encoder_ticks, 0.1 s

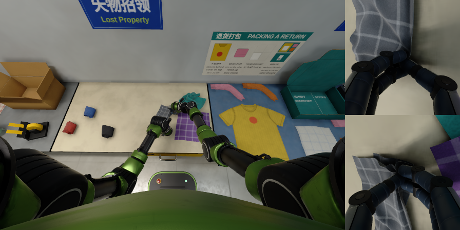R joints -12 20 47 74 -43 78, 624 2 824, 26 29 -92, -38 -84 -38, 0, tips 0 -5 145, 12 3 146, -12 4 146. L joints -23 -1 84 19 -76 81, 457 76 822, 29 27 -92, -38 -85 -37, 0, tips 0 5 144, 12 -3 146, -12 3 144. Torso joints 768. Base. Head 0 62. Camera 98 0 1754, 47 0 -88, 0 -100 0
1910,2280,2577,2889,1557,2930,0,0,-5,145,12,3,146,-12,4,146,1782,2038,3000,2263,1178,2974,0,0,5,144,12,-3,146,-12,3,144,768,0,0,2048,2048,2754

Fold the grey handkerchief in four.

1923,2263,2604,2880,1543,2937,0,0,24,125,12,-21,132,-12,-20,132,1763,2038,3001,2262,1184,2992,0,0,-21,127,12,21,133,-12,19,134,768,0,0,2048,2050,2754
